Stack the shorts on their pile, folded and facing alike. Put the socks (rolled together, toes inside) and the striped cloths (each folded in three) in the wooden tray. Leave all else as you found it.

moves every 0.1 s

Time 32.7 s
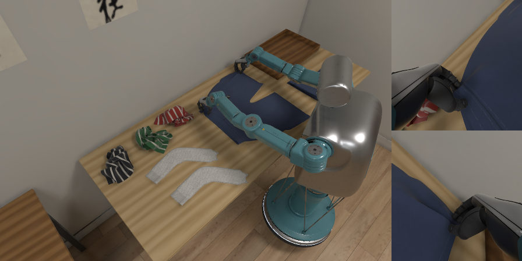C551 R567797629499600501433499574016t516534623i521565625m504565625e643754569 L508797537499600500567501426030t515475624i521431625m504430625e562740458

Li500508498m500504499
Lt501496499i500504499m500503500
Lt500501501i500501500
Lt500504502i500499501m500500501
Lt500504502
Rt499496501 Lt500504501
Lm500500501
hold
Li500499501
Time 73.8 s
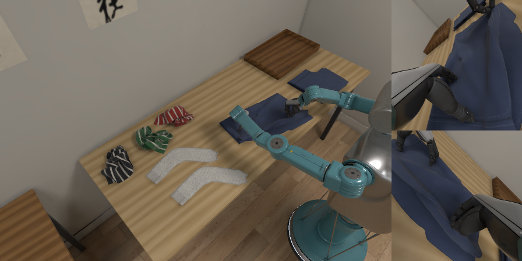C551 R630784515509599486446516582000t516544622i522556624m504554623e703761521 L561796509500600500461500408090t515506624i521401625m504401625e587741429

R509492489513499508500
R509495490512498508500
R509501490511498507500
R509506490510498506500
R509507490509498506500
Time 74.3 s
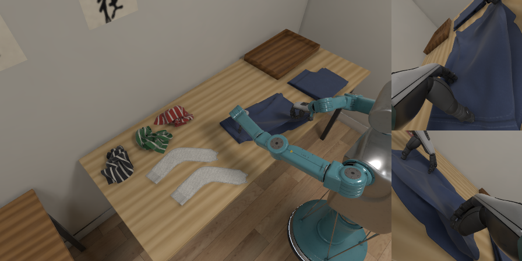C551 R634783510494600508443490581000t516544622i522556625m504554623e710764522 L561796509500600500461500408090t515506624i521401625m504401625e587741428

R509506490509499506500 Lm501500500
R510507490509499506500
R509507490510498506500e512504500
R510507490510498507500e512504500
R508507492509499506500
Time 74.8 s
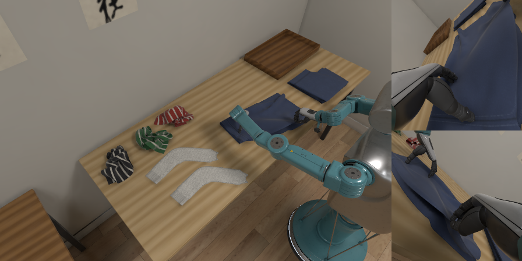C551 R639786506481595525443469576000t516544622i522556625m504554623e716768521 L561796509500600500461500408090t516505624i521401625m505401625e587740429

R506510494507499505500 Lm499500500
R505512495506500505500
R505513496506500504500
R504512496507500504500 Lt499500500
R505512496507500504500
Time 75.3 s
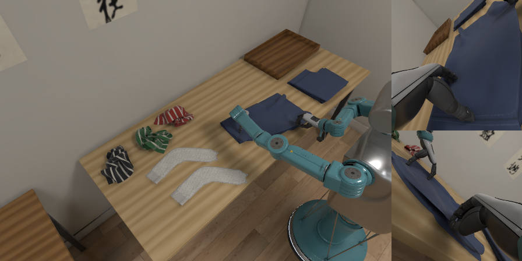C551 R641792503473589536446455571000t516544622i522556625m504554623e719772519 L561796509500600500461500408089t516505625i521401625m504401625e587741429

R504510497505500504500
Lm499499500
R501502500 Lt498500500
hold
hold
R501500500499500499500t501508497i499491497m501499500 Lt498501500
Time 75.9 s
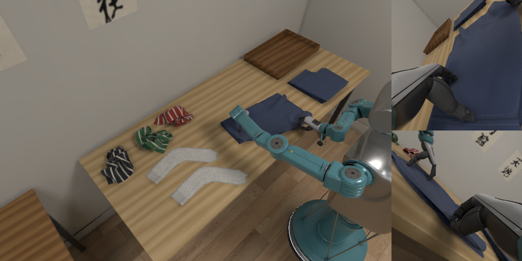C551 R642794502469586540448450569000t516544622i522557625m504554623e721773518 L561796509500600500461500408090t516505625i521401625m504400625e587741429

R501499500498500498500t501507497i499492497
R502499500t500503499i499495498m500501500 Lt497501499
R502498499498500498500t499495501i499500499m500504501 Lt497501499
R502498499498500498500t499487502i499505500m500508501 L499501500
R501498499498500498500t499489503i500504501m500505502
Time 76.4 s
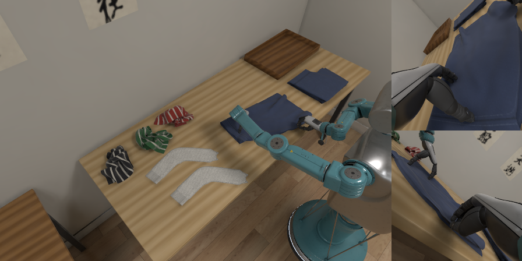C551 R643794502472588537446453570003t515540623i521557624m504558624e721773518 L561796509500600500461500408090t515506624i521401625m504400625e587741429

R500498499498500498500t500488502i500508501m500507501
R500499499498500499500t500495501i500504501m500503501 Lm500501500
R501499499498500499500t500493500i500507500m500507500
R501498499497501498500t500499500i500501500m500501500
R501493499495502496500t500494500i500506500m500506500 Lt499500500
